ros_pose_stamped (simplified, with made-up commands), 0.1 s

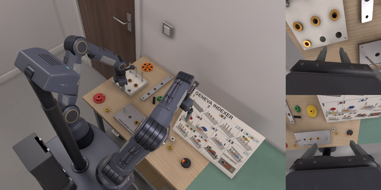R 454 -201 311, 0 0 -100, 0 -100 0, 110. L 476 268 65, 0 -1 -100, -33 -94 1, 42. Base. Camera -132 -559 1292, 43 44 -79, 72 -69 0
right_pose: {position: {x: 0.4536, y: -0.2008, z: 0.3112}, orientation: {x: -1.000, y: 0.000, z: 0.001, w: 0.000}}
right_gripper: {position: 0.1100}
left_pose: {position: {x: 0.4761, y: 0.2684, z: 0.0649}, orientation: {x: 0.986, y: -0.169, z: 0.000, w: 0.003}}
left_gripper: {position: 0.0416}
base: {forward: 0.0000, left: 0.0000, turn_left: 0.000}

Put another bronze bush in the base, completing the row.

left_pose: {position: {x: 0.4957, y: 0.3213, z: 0.0671}, orientation: {x: 0.986, y: -0.168, z: 0.000, w: 0.002}}
base: {forward: 0.0000, left: -0.0001, turn_left: 0.000}
